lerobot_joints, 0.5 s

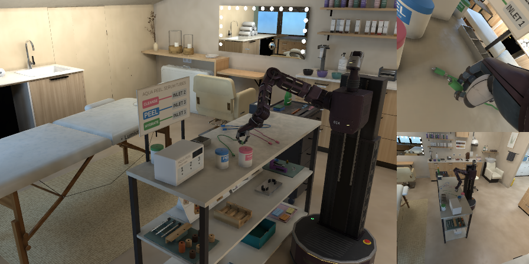R joints -42 126 11 109 60 -56 115, 476 -411 932, 2 -2 -100, 57 -82 3, 8, tips 13 31 103, 20 53 105, 5 50 104, -8 35 49, -18 34 44. Torso joints 642. Base. Camera 2021 721 1713, -67 -65 -35, -69 72 0
{"j1.pos": -42.2, "j2.pos": 126.1, "j3.pos": 11.1, "j4.pos": 108.8, "j5.pos": 59.9, "j6.pos": -56.0, "j7.pos": 115.1, "grip.pos": 10, "thumb_x.pos": 12.7, "thumb_y.pos": 30.8, "thumb_z.pos": 102.8, "index_x.pos": 20.0, "index_y.pos": 52.6, "index_z.pos": 104.7, "middle_x.pos": 4.5, "middle_y.pos": 50.3, "middle_z.pos": 103.9, "ring_x.pos": -8.5, "ring_y.pos": 34.8, "ring_z.pos": 48.8, "little_x.pos": -18.1, "little_y.pos": 33.8, "little_z.pos": 44.1, "t1.pos": 642.1, "forward.pos": 0.0, "left.pos": 0.0, "turn_left.pos": 0.0}

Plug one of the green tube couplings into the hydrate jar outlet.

{"j1.pos": -37.2, "j2.pos": 126.3, "j3.pos": 10.4, "j4.pos": 109.5, "j5.pos": 64.1, "j6.pos": -57.6, "j7.pos": 111.0, "grip.pos": 0, "thumb_x.pos": 14.8, "thumb_y.pos": 46.1, "thumb_z.pos": 97.1, "index_x.pos": 18.0, "index_y.pos": 42.6, "index_z.pos": 101.7, "middle_x.pos": 4.5, "middle_y.pos": 43.8, "middle_z.pos": 101.1, "ring_x.pos": -8.4, "ring_y.pos": 35.1, "ring_z.pos": 47.5, "little_x.pos": -18.0, "little_y.pos": 34.4, "little_z.pos": 43.4, "t1.pos": 642.1, "forward.pos": -0.1, "left.pos": 0.0, "turn_left.pos": 0.0}
